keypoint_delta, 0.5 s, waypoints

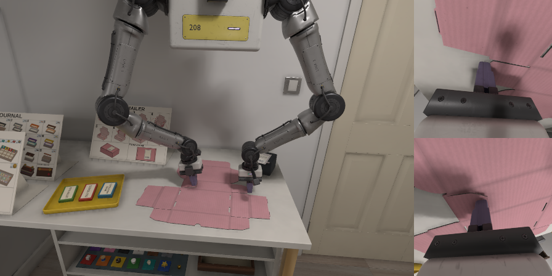R -41 578 902, 20 98 -2, 97 -20 -12, 0. L 201 587 870, 7 100 -1, -99 8 12, 0. Base. Camera 1401, 1 38 93, 100 -3 0

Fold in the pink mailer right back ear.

R500506500496501501505499499 L486466502498500500498500500 B500500500
